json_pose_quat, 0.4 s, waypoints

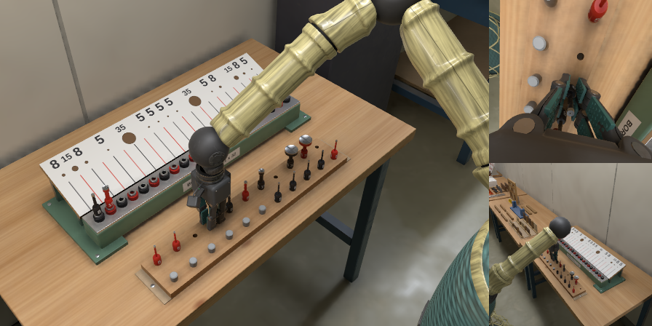R 716 -62 43, 0 1 -100, 97 -24 0, 14. Base. Camera 219 600 1043, 37 -61 -70, -85 -53 0
{"arm": {"position": [0.716, -0.062, 0.043], "rotation": [0.001, -0.788, -0.615, -0.004], "gripper": 0.014}, "base": [0.000, 0.000, 0.000]}

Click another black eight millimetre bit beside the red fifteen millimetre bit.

{"arm": {"position": [0.716, -0.062, 0.056], "rotation": [0.004, -0.792, -0.611, -0.006], "gripper": 0.000}}
